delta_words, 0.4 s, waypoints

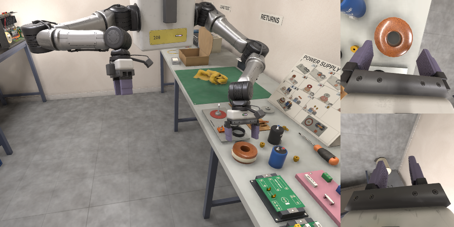R -161 319 671, 7 91 -40, 56 -37 -74, 46. L 274 501 655, 6 90 -43, -99 0 -13, 94. Base. Camera 1429, 0 52 85, 100 0 0

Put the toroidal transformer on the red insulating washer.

R right 0 tipaway 0 L right 13 down 52 near 31 tipaway 0 B500500500
